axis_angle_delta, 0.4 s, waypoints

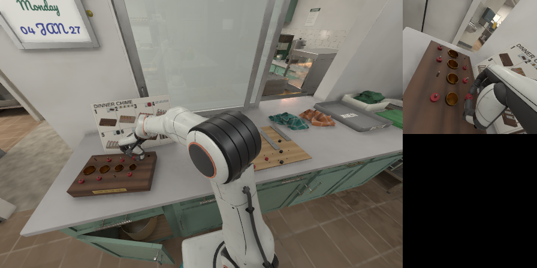R 577 391 992, 4 6 -100, 56 82 7, 5, tips 24 47 154, 26 82 157, 9 63 93, -14 59 83, -31 58 75. Base. Camera 25 139 1563, 75 -17 -64, -21 -98 0

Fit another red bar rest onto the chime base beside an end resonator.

position: 0.0 0.0 -1.0; gripper: 0.1; thumb: 0.0 0.2 -0.1; index: 0.0 -0.3 -0.1; middle: 0.0 0.0 0.0; ring: 0.0 0.0 0.0; little: 0.1 0.0 0.0
